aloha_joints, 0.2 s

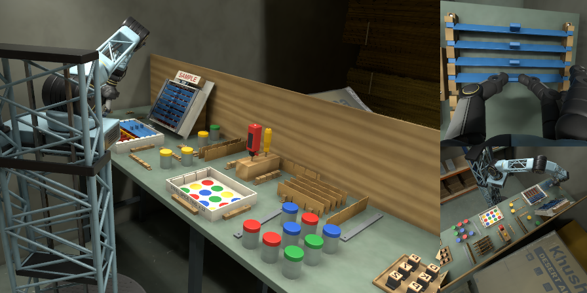R joints 10 67 40 70 -19 61 -24, 822 241 46, -22 31 -93, 70 71 7, 18, tips 0 -22 176, 30 114 166, 0 19 178, -30 114 166. Torso joints 563. Base. Camera -1079 -597 672, 93 7 -37, 10 -99 6
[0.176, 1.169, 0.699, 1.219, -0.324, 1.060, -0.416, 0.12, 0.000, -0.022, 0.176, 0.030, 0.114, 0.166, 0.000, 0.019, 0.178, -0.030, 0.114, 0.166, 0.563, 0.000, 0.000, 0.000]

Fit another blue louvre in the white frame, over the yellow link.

[0.177, 1.163, 0.701, 1.220, -0.322, 1.063, -0.415, 0.02, 0.000, -0.018, 0.175, 0.030, 0.106, 0.171, 0.000, 0.012, 0.176, -0.030, 0.106, 0.171, 0.563, 0.000, 0.000, 0.000]
